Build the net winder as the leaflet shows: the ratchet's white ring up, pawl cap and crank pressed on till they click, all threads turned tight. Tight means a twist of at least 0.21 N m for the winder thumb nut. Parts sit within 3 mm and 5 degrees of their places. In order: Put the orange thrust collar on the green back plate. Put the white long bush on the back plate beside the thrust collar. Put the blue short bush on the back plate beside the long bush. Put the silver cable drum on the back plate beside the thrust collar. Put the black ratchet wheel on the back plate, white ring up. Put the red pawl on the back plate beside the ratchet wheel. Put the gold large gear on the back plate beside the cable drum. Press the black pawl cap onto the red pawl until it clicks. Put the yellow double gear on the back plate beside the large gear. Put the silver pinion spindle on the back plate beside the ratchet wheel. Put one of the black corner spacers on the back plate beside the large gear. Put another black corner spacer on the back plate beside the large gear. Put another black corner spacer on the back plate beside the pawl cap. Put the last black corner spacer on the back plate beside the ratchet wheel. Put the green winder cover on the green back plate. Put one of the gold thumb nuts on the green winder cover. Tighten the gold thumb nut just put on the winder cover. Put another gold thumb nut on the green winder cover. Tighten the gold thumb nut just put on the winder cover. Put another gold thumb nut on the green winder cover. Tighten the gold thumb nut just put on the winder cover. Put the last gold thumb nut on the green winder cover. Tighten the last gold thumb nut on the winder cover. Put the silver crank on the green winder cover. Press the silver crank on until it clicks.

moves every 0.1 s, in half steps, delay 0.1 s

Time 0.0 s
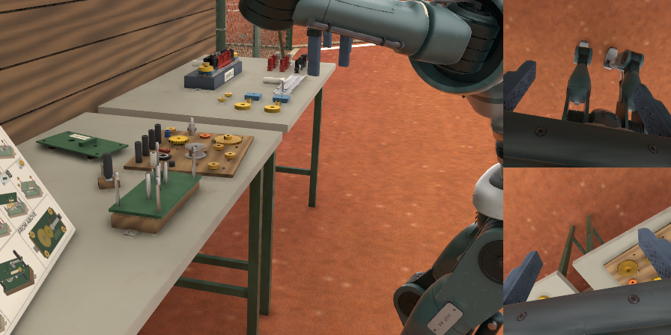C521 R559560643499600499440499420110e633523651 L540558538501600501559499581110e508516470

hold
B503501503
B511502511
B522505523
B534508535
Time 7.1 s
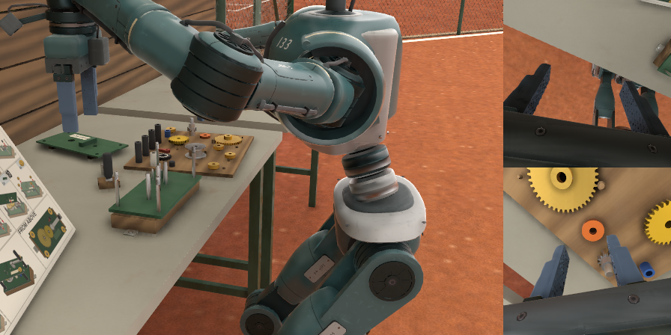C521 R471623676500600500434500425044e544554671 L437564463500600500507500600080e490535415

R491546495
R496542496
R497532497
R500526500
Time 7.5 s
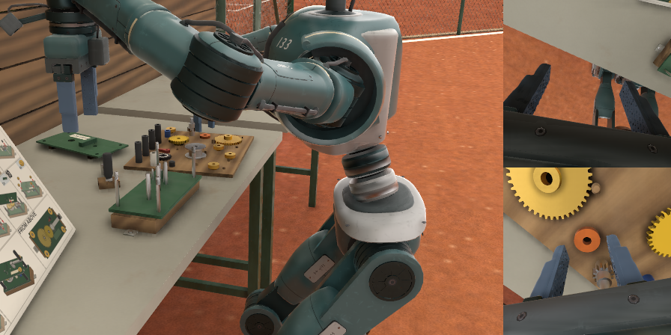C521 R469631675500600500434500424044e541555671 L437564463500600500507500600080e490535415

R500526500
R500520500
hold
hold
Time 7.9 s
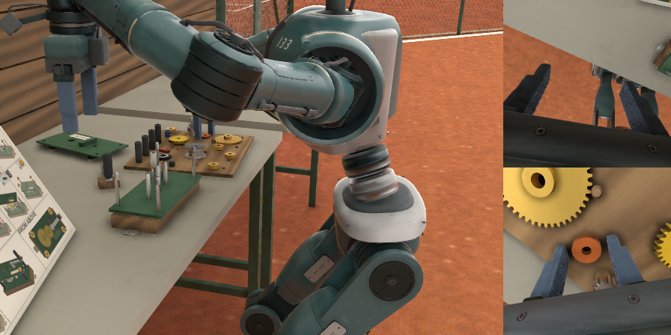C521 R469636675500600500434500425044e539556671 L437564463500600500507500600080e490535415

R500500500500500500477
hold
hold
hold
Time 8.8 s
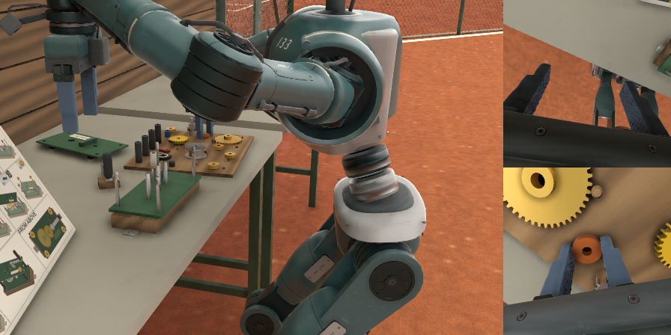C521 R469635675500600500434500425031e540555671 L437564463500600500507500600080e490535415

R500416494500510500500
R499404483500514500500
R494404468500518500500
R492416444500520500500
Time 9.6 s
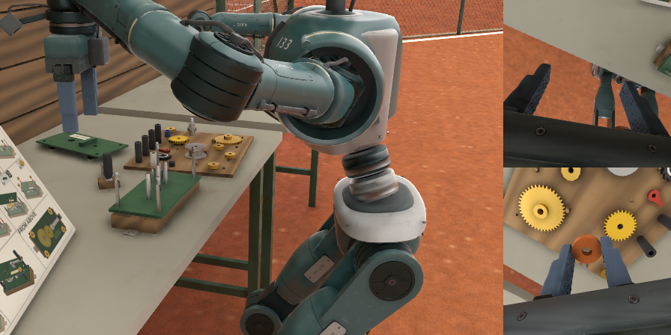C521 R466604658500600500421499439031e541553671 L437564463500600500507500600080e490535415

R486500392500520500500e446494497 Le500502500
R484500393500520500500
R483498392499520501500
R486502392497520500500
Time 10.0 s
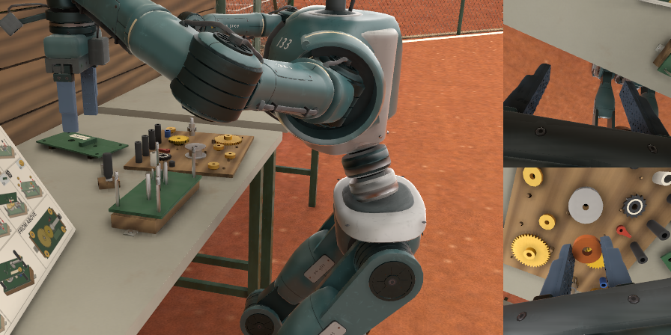C521 R462603635499600501413500451031e529553670 L437564463500600500507500600080e490535415

R486500392497518500500
R484500390500520500500
R484500390500520500500e409490463
R486500392499520501500e412490457
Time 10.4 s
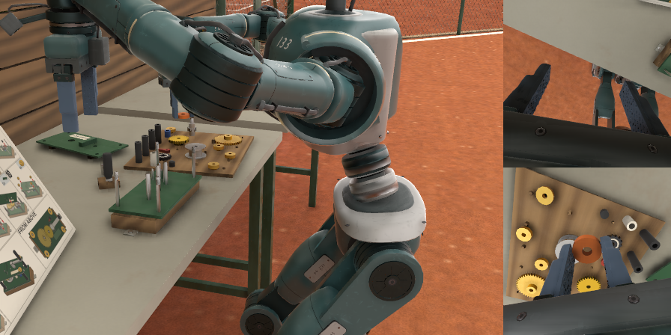C521 R459604612500600500407500464031e512552666 L437564463500600500507500600080e490535415

R486500392499520501500e410490444
R484500393500520500500 Le501500501
R483498392500520500500
R484498390499520501500
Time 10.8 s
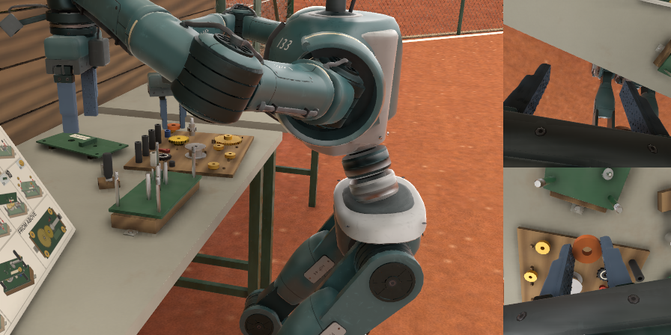C521 R456604589500600500402500478031e492550655 L437564463500600500507500600080e490535416

R486502392499518501500
R484500393499518501500
R484500393499520501500
R486506400499518501500
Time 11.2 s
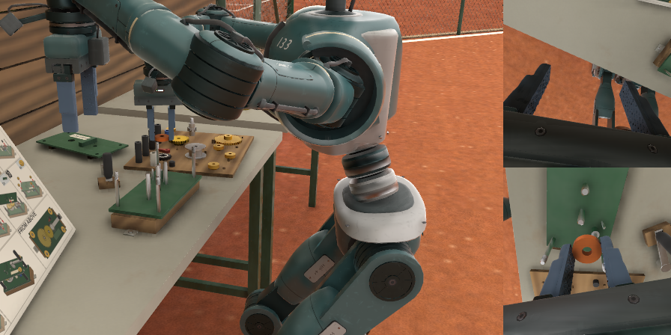C521 R452604566500600500400500492031e475549637 L437564463500600500507500600080e490535415

R488510407499516501500
R490516434500512500500
R494518462500508500500
R498512485
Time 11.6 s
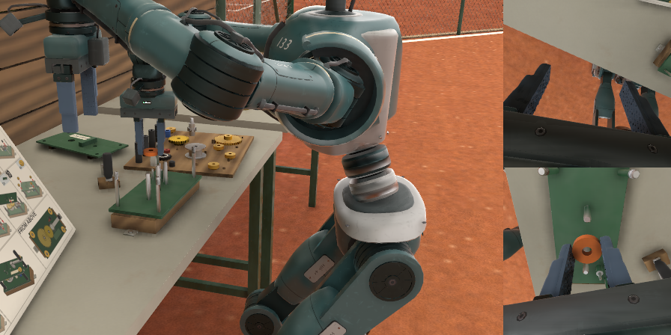C521 R449606547500600501400500504031e466550620 L437564462500600500507500600080e490535415

R498504496497502500500
hold
R500500500500500500500
hold
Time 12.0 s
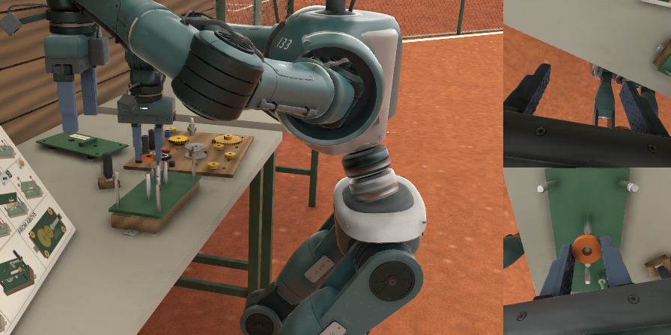C521 R449607545500600499400500506031e466551618 L437564463500600500507500600080e490535415

R500502500
R498510496
R497520492
R497526492
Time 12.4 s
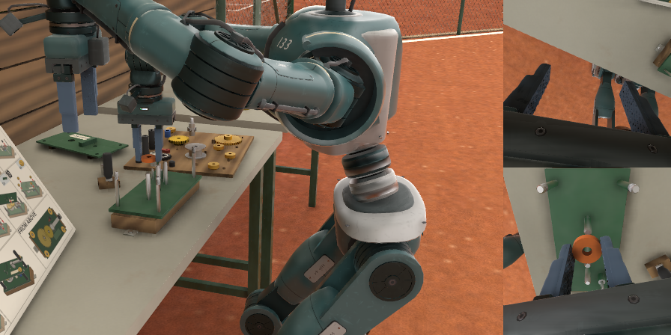C521 R448608544500600500400500506031e466552618 L437564463500600500507500600080e490535415

R497528494
R499522499
R500516500
R500510500
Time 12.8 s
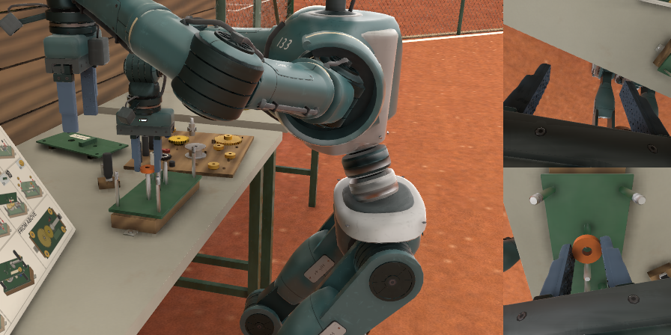C521 R448613543500600500400500506031e465554616 L437564463500600500507500600080e491535415

R500510500
hold
hold
hold
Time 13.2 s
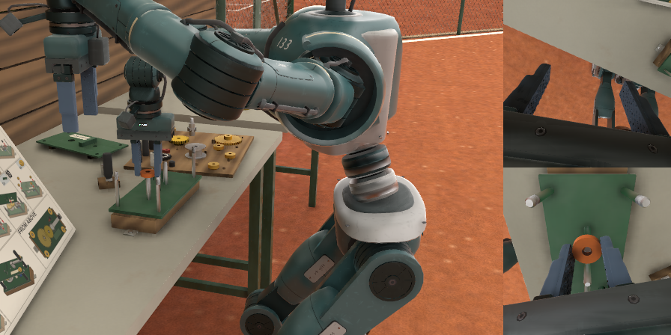C521 R448615543500600500400500506031e465556616 L437564463500600500507500600080e491535415

R500510500
R500522500
R500534500
R500542500
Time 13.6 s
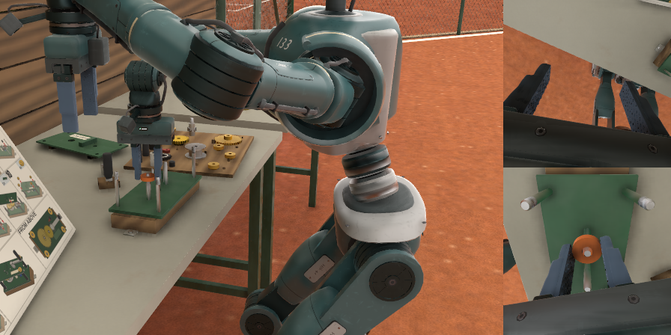C521 R448618543500600500400500506031e465557616 L437564463500600500507500600080e491535415

R500544500
R500542500e500514494
R500532500
R500522500
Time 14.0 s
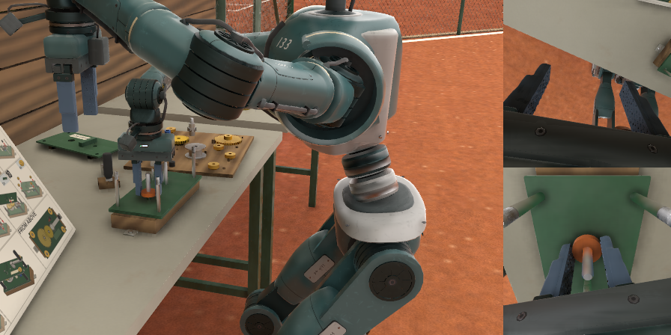C521 R448627543500600500400500506031e465561616 L437564463500600500507500600080e491535415

L500500500
hold
R500500500
hold
R500500500500500500510
R500500500500500500507
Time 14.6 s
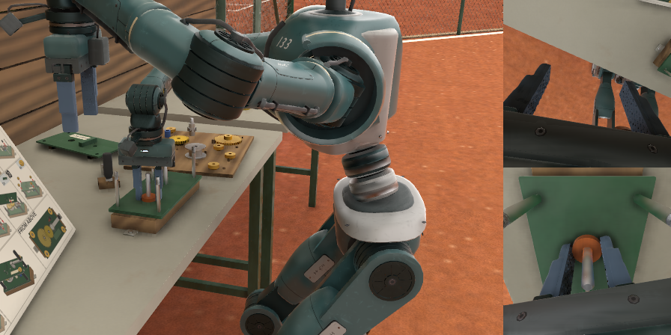C521 R448629543500600500400500506031e465562615 L437564463500600500507500600080e490534415

hold
hold
R500498500
R500482500
R500462500
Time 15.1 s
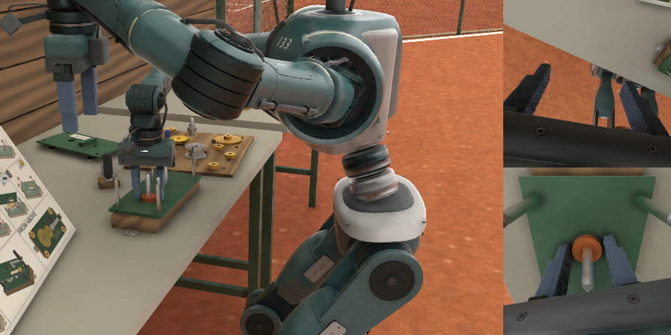C521 R448629543500600500400500506038e465562615 L437564463500600500507500600080e490534415

R500436500
R500418506
R496422531
R490436564500500500493
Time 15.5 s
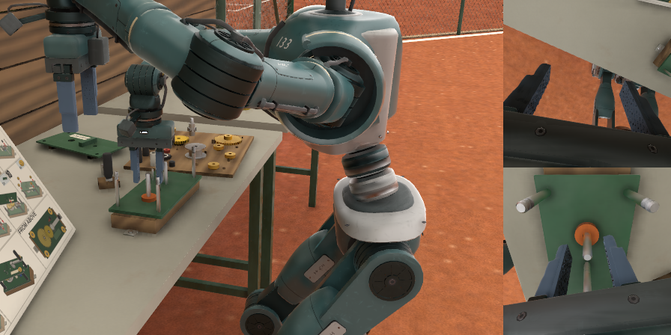C521 R448617543500600500400500506038e465556617 L437564463500600500507500600080e490534415

R488462590
R486484601501502499500
R486498607501502499500
R486500607
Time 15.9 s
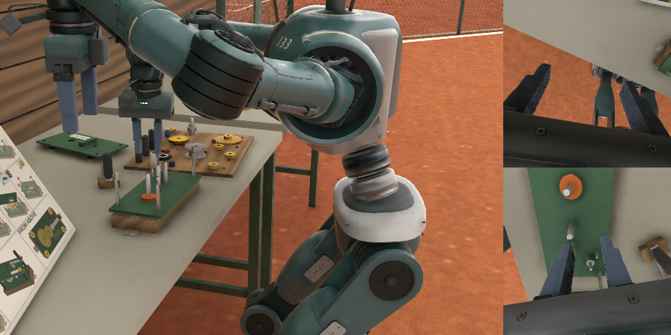C521 R446608560500600500400500506031e472551631 L437564463500600500507500600080e490535415

R487500605
R486500604
R484502605
R484502605501502499500
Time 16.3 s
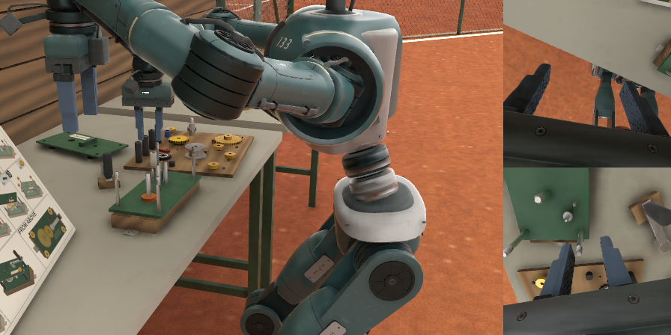C521 R443608583500600500400500506031e483552647 L437564463500600500507500600080e491535415

R486508604e556500549
R486518601500502500500e553500540
R489538585
R490552567
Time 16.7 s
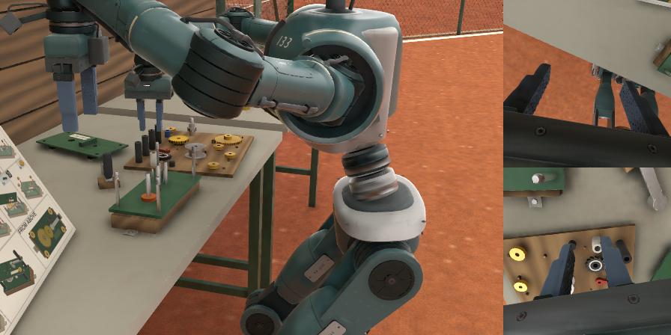C521 R440610605500600500400500507031e495552657 L437564463500600500507500600080e491534415

R494550536
R499540516
R499522504
hold
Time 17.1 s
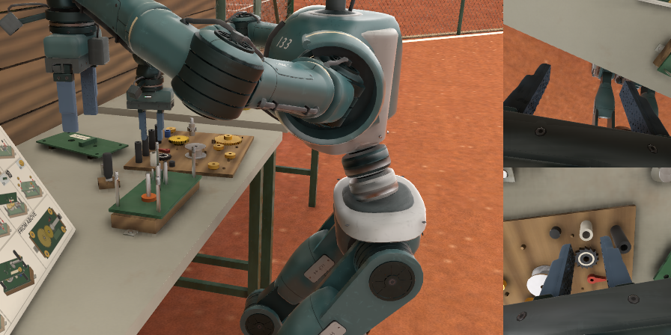C521 R439620615500600500400500508031e499556660 L437564463500600500507500600080e490534415

hold
hold
hold
R503514497
R504530496
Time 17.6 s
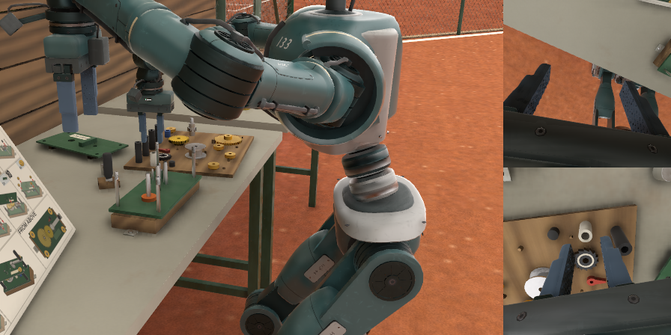C521 R439621615500600500400500508031e499556660 L437564463500600500507500600080e490534415

R503544497501500499500
R501550499
R501542499
R500530500
